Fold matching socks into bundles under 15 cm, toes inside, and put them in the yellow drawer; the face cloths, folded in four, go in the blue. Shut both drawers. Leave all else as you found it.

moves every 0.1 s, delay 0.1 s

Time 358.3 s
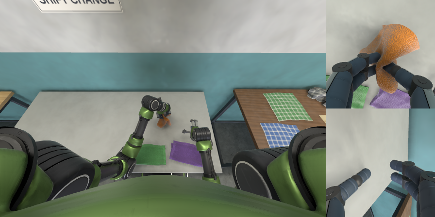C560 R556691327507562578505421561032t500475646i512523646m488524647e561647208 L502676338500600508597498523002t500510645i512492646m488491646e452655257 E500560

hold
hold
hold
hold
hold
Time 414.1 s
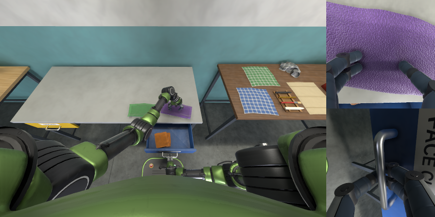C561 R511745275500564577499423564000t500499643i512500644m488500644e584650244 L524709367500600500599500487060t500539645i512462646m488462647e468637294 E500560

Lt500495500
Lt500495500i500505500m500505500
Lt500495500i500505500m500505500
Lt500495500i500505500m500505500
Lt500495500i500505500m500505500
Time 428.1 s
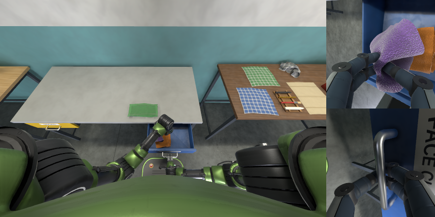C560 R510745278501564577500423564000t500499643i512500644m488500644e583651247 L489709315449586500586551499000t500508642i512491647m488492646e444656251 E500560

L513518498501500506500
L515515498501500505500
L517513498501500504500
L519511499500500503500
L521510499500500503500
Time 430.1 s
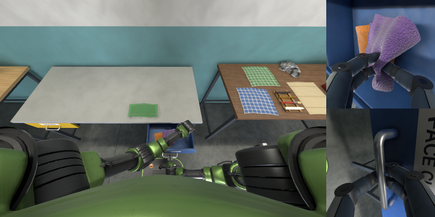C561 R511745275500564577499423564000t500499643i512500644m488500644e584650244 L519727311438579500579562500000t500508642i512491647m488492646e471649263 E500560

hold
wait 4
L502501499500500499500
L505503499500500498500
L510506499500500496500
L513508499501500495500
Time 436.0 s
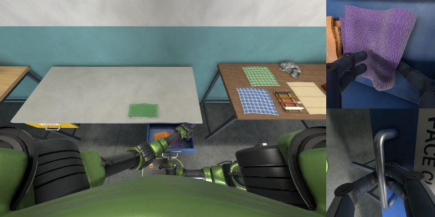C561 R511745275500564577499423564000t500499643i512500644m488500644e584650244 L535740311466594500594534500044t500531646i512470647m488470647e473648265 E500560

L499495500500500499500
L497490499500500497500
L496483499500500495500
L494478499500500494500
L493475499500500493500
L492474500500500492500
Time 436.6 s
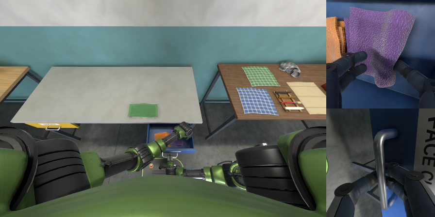C561 R511745275500564577499423564000t500499643i512500644m488500644e584650244 L534736311470595500595530500044t500531646i512470647m488470647e468650262 E500560

L491474501500500492500
L490474502500500492500
L490475503500500492500
L490475503500500492500
L489476504500500492500
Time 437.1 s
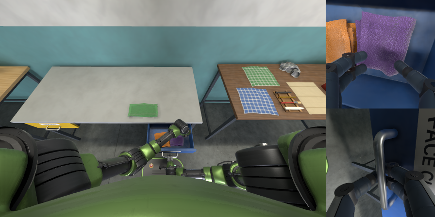C561 R511745275500564577499423564000t500499643i512500644m488500644e584650244 L532727312480598500598520500044t500531646i512470647m488470647e460653258 E500560

L489476504500500492500
L488476506500500492500
L488477506500500492500
L488478507500500492500
L489479506500500492500
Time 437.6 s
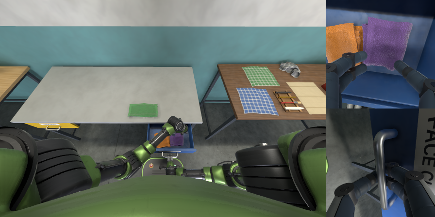C561 R511745275500564577499423564000t500499643i512500644m488500644e584650244 L527717315492600500600508500044t500531646i512470647m488470647e453655253 E500560

L490482506500500493500
L491485505500500495500
L494491503500500497500
hold
hold
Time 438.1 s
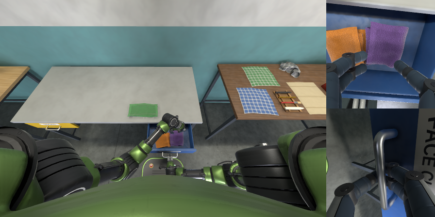C561 R511745275500564577499423564000t500499643i512500644m488500644e585650244 L524711317499600500600501500044t500531646i512470647m488470647e450655252 E500560

hold
L495492501t500504500i500496500m500496500
L490485504t500508500i500492500m500492500
L483477508
L478472510
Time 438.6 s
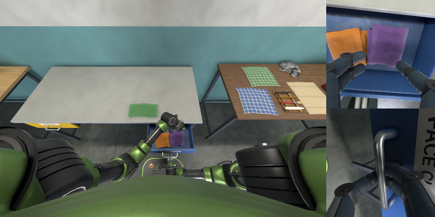C561 R511745275500564577499423564000t500499643i512500644m488500644e584650244 L522708318500600500600500500055t500537646i512464647m488465647e450655252 E500560

L474471513
L472473514500499500500
L470477515
L469481516
L467484517
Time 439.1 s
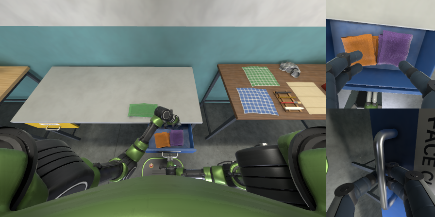C561 R511745275500564577499423564000t500499643i512500644m488500644e585650244 L513699323500600500600500501059t500539646i512462647m488463646e448655252 E500560

L466486518
L464487519
L463488519
L462489520500499500500
L462490520
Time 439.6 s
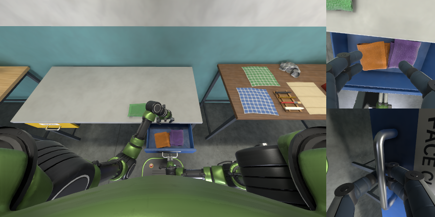C561 R511745275500564577499423564000t500499643i512500644m488500644e585650244 L500694331500600500600500501059t500539646i512462647m488462646e447655253 E500560

L461491521
L461493521
L462495521501499501500
L463496521
L463498522
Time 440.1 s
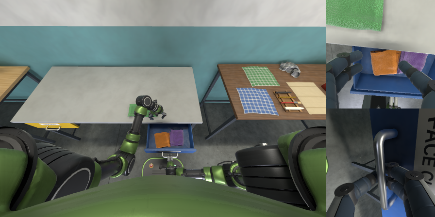C560 R510745278501564577500423564000t500499643i512500644m488500644e583651247 L484691344500600500600500501059t500539646i512462647m488462646e445655262 E500560

L463499523
L462501524
L463501525
L463502525
L463503525
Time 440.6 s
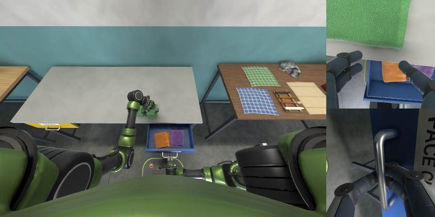C560 R510745278501564577500423564000t500499643i512500644m488500644e583651247 L471692352500600500600500502059t500539646i512462647m488462646e444654267 E500560

L464504525500499500500
L465505524
L467507523
L469508521
L472513518
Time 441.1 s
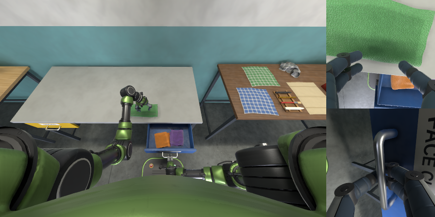C560 R510745278501564577500423564000t500499643i512500644m488500644e583651247 L458694362500600500600500502059t500539646i512462647m488462646e441652276 E500560

L476517515
L481520512
L485519509
L491514505
hold
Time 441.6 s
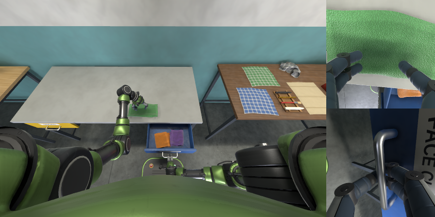C560 R510745278501564577500423564000t500499643i512500644m488500644e583650246 L450701368500600500600500502059t500539646i512462647m488462646e439650281 E500560

hold
L499500500
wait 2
L500504499
L501508499
L501512499
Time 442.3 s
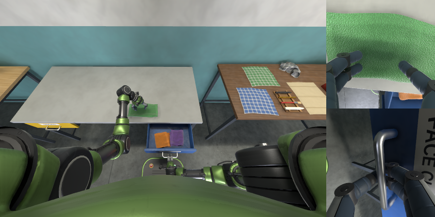C560 R510745278501564577500423564000t500499643i512500644m488500644e583650247 L449702369500600500600500502059t500539646i512462647m488462646e438649282 E500560

L501514499
L501514499
L501514499
L501510499
hold
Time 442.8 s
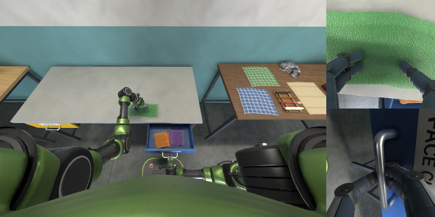C560 R510745278501564577500423564000t500499643i512500644m488500644e583650246 L449708369500600500600500502059t500539646i512462647m488462646e438649282 E500560

hold
hold
Lt500496500i500504500m500504500
Lt500495500i500505500m500505500
Lt500495500
Lt500495500i500505500m500505500
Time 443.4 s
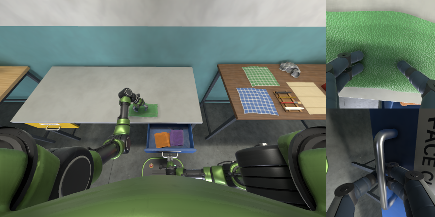C560 R510745278501564577500423564000t500499643i512500644m488500644e583651247 L449709369500600500600500502054t500536646i512464647m488465646e438649282 E500560

Lt500495500i500505500m500505500
Lt500495500i500505500m500505500
Lt500494500i500505500m500505500
Lt500494500i500505500m500505500
Lt500494500i500505500m500505500
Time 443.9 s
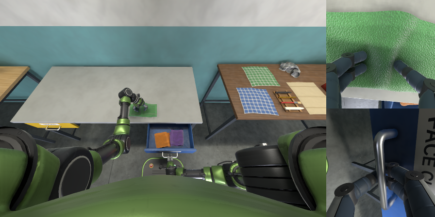C560 R510745278501564577500423564000t500499643i512500644m488500644e583651247 L449709369500600500600500502041t500529646i512470647m488471647e438649282 E500560

L500501498t500494500i500505500m500505500
Lt500494500i500505500m500505500
Lt500494500i500505500m500505500
Lt500494500i500505500m500505500
Lt500494500i500505500m500505500
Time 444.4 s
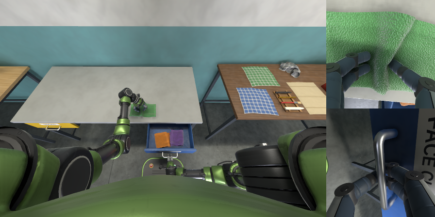C560 R510745278501564577500423564000t500499643i512500644m488500644e583651247 L449709369500600500600500502029t500522646i512476647m488476646e438649282 E500560

Lt500494500i500505500m500505500
Lt500494500i500505500m500505500
Lt500494500i500505500m500505500
Lt500494499i500505500m500505500
Lt500494499i500505500m500505500
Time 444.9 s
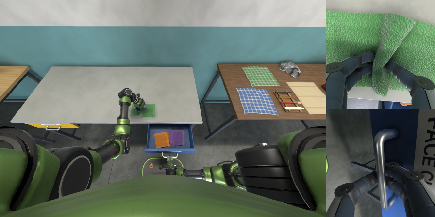C560 R510745278501564577500423564000t500499643i512500644m488500644e583651247 L449709369500600500600500502015t500514646i512482647m488482647e438649282 E500560

Lt500493500i500506500m500505500
Li500506500m500506500
Lt500499499i500507499m500506499
Li500508499m500507499
Li500508499m500503499
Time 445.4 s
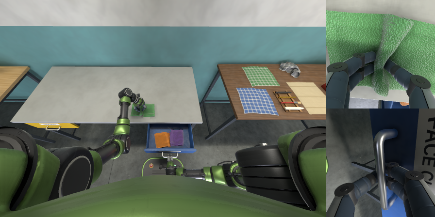C560 R510745278501564577500423564000t500499643i512500644m488500644e583651247 L449709369500600500600500502011t500512647i512485648m488484648e438649282 E500560

Li500508499
Lt500491496i500507497m500507497
Lt500478489i500516492m500517493
Lt500468481i500524487m500525488
Lt500467479i500526486m500526487
hold
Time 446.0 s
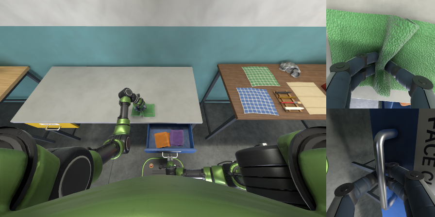C560 R510745278501564577500423564000t500499643i512500644m488500644e583650247 L449709369500600500600500502005t500511645i512489646m488488646e438649282 E500560

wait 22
L500497498
L500493498
L500488498
L500484498
L500481498
L500479497501500500500
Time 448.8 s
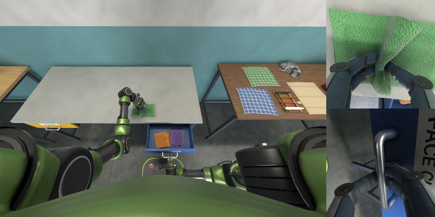C560 R510745278501564577500423564000t500499643i512500644m488500644e583651247 L449707369500600500600500502005t500511644i512489646m488489646e438649282 E500560

L500479497
L500479497502500500500
L501479497502500500500
L501479497503500500500
L501479496
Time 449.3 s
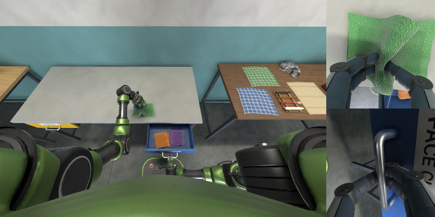C560 R510745278501564577500423564000t500499643i512500644m488500644e583650247 L449699368500600502600500503005t500511644i512489646m488489646e439650281 E500560

L501480496503500500500
L501480496
L501480496503500500500
L501480495
L501480494503501499500
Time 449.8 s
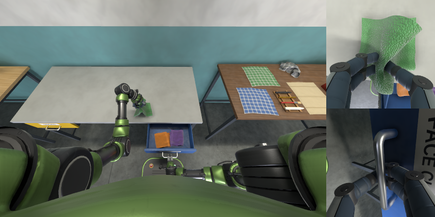C560 R510745278501564577500423564000t500499643i512500644m488500644e583650247 L450691367500600506600500502005t500511644i512489646m488489646e439651279 E500560

L501480494503501499500
L501479494504501500500
L502480493504500500500
L502480492504500500500
L502481492
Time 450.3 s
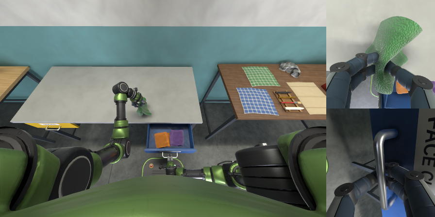C560 R510745278501564577500423564000t500499643i512500644m488500644e583650247 L450683365500599510600500502005t500511644i512489646m488489646e439651276 E500560

L502481491503501500500
L503481491
L504482490502501500500
L504483490502500500500
L504485489502500500500
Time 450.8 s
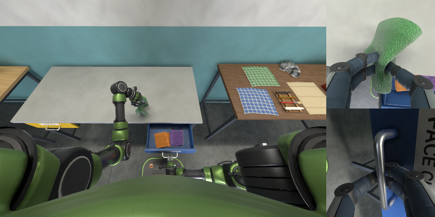C560 R510745278501564577500423564000t500499643i512500644m488500644e583650247 L451677363500599513600500501005t500511644i512489646m488489646e439652275 E500560

L504487490
L503489491502501500500
hold
hold
hold
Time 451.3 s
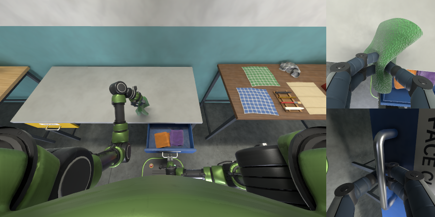C560 R510745278501564577500423564000t500499643i512500644m488500644e583651247 L453672360500599516600500501005t500511644i512489646m488489646e440653272 E500560

hold
hold
hold
hold
hold
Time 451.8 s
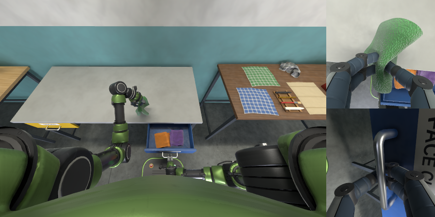C560 R510745278501564577500423564000t500499643i512500644m488500644e583651247 L453672360500599516600500500005t500511644i512489646m488489646e440653272 E500560

hold
hold
hold
hold
L503499493
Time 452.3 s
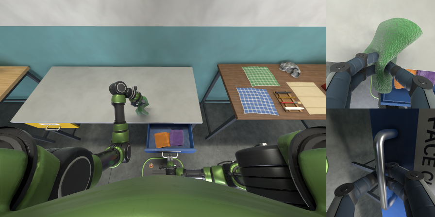C560 R510745278501564577500423564000t500499643i512500644m488500644e583651247 L453672360500599516600500500005t500511644i512489646m488489646e440653272 E500560

L505499487
L509499480
L511499474499500500500
L512499471
L513499470
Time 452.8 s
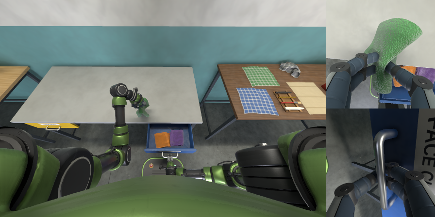C560 R510745278501564577500423564000t500499643i512500644m488500644e583650247 L455672355500599516600500501005t500511644i512489646m488489646e440654268 E500560

L513499470499501499500
L513499470
L513499470499501500500
L514499470
L514501470498500501500
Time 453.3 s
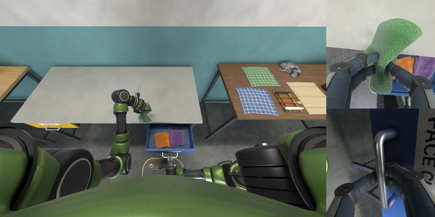C560 R510745278501564577500423564000t500499643i512500644m488500644e583651247 L460672344500599514600500500005t500511644i512489646m488489646e441655259 E500560

L515503469497500501500
L515505469497500502500
L515507469497501502500
L515508470497501502500
L515510471497501502500
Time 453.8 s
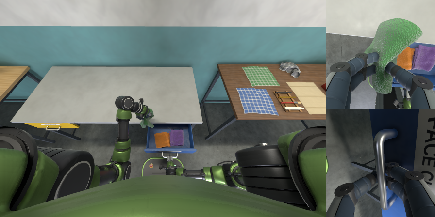C560 R510745278501564577500423564000t500499643i512500644m488500644e583651247 L465673333498599511600502500005t500511644i512489646m488489646e441656250 E500560

L514511472497500502500
L514513475497500502500
L513515477497500503500
L513517480497500504500
L513520481497500505500
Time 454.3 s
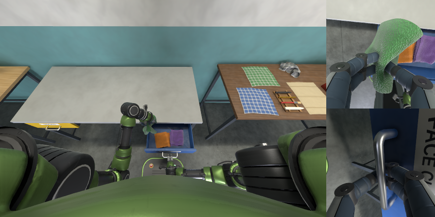C560 R510745278501564577500423564000t500499643i512500644m488500644e583651247 L471678323495600507600505499005t500510644i512489646m488489646e440656242 E500560

L513523482497500505500
L512526484496500506500
L511528486496500506500
L511530490497500506500
L511530493497500507500
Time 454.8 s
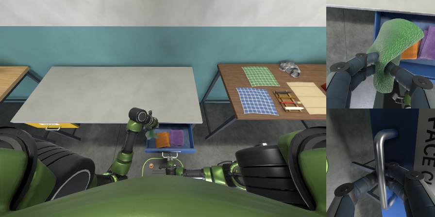C560 R510745278501564577500423564000t500499643i512500644m488500644e583651247 L475687317487599503599513499004t500510644i512489646m488488646e438655238 E500560

L511530495499500508500
L511529497499500508500
L510528498500500508500
L509527499500500508500
L507523499501500508500t500470481
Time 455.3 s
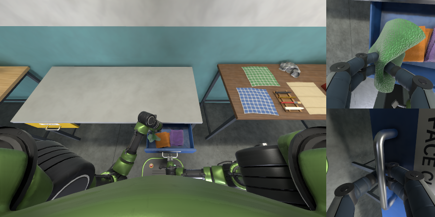C560 R510745278501564577500423564000t500499643i512500644m488500644e583651247 L479700315476597500597524499004t500510644i512489647m488488646e437656240 E500560

L506519499501500506500
L504512499
L502506499500500502500
hold
hold
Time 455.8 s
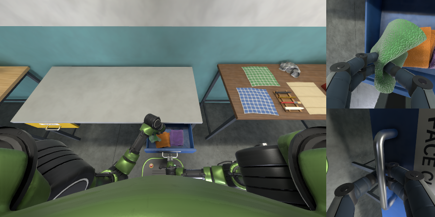C560 R510745278501564577500423564000t500499643i512500644m488500644e583651247 L481706315469595500595531499004t500510644i512489647m488488646e438656241 E500560

hold
hold
hold
hold
hold
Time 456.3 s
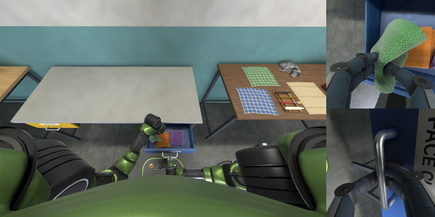C560 R510745278501564577500423564000t500499643i512500644m488500644e583651247 L481706315469595500595531499004t500510644i512489647m488488646e438656242 E500560

hold
L500504499500500502500
L501508499500500505500
L503514499500500508500
L506516499500500511500
L508516499501500511500
L509514498501500511500
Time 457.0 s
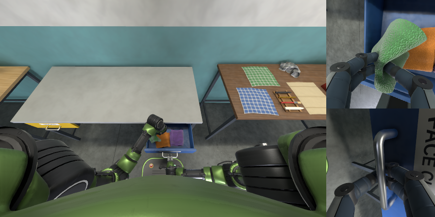C560 R510745278501564577500423564000t500499643i512500644m488500644e583651247 L482709315463593500593537499004t500509643i512489647m488488646e439656244 E500560

L512511498501500510500
L514509498500500509500
L518507499500500508500
L520506499500500507500
L521505499500500506500t500471482m500526486
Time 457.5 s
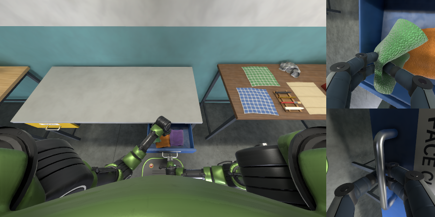C560 R510745278501564577500423564000t500499643i512500644m488500644e583651247 L486714315451587501587549499004t500509643i512488647m488487647e443656249 E500560

L520504498500500505500
L520503499500500505500
L520503498500500504500
L520502499500500504500
L519502499500500504500
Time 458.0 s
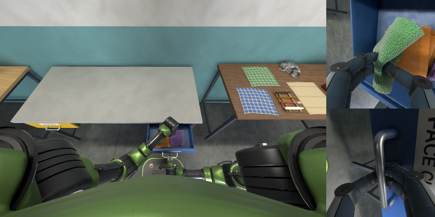C561 R511745275500564577499423564000t500499643i512500644m488500644e585650244 L495716311443582500582557500004t500508643i512488647m488487647e451655251 E500560

L519502499
L519503499500500503500
L519504499
L518505498500500502500
L518506499
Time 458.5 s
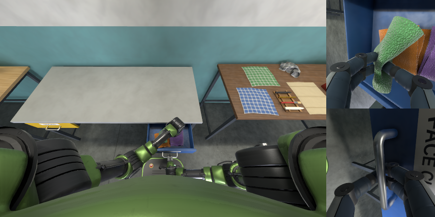C561 R511745275500564577499423564000t500499643i512500644m488500644e584650244 L502717311440580500580560500003t500508643i512488647m488487647e456654255 E500560

L517507498
L517507499
L515508499501500501500
L513507499
L510506499
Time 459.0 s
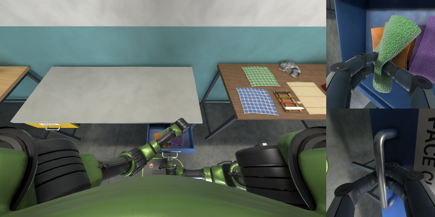C561 R511745275500564577499423564000t500499643i512500644m488500644e584650244 L509720311439579500579561500003t500508643i512488647m488487647e463652259 E500560

L506503499500500500500
hold
L501500499
hold
hold
hold
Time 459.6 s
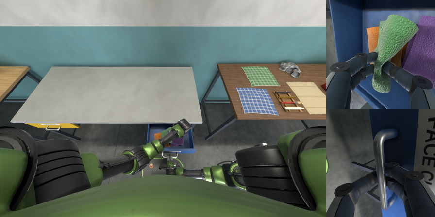C561 R511745275500564577499423564000t500499643i512500644m488500644e584650244 L511722311439579500579561500003t500508643i512488647m488487647e464652260 E500560

hold
L502502499500500499500
L505504499500500498500
L509507499500500497500
L512509499500500496500
L514510499500500495500
L514511499500500495500
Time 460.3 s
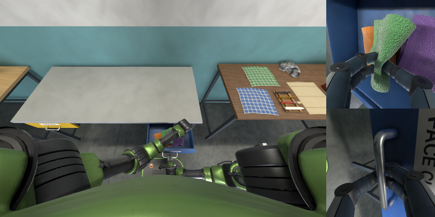C561 R511745275500564577499423564000t500499643i512500644m488500644e584650244 L514724311441581500581559500003t500508643i512488647m488487647e465651260 E500560

L514512499500500494500
L513512499500500494500
L513513499501500492500
L513513499501500491500
L513513499501500490500
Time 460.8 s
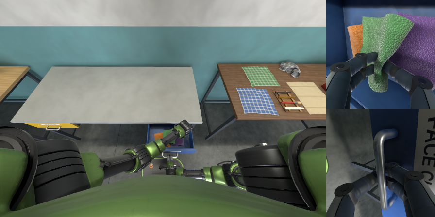C561 R511745275500564577499423564000t500499643i512500644m488500644e584650244 L520730311448586500586552500004t500508643i512488647m488487647e467651261 E500560

L512513499500500490500
L511513498500500489500
L509513498500500489500
L507511499500500489500
L505509499500500490500
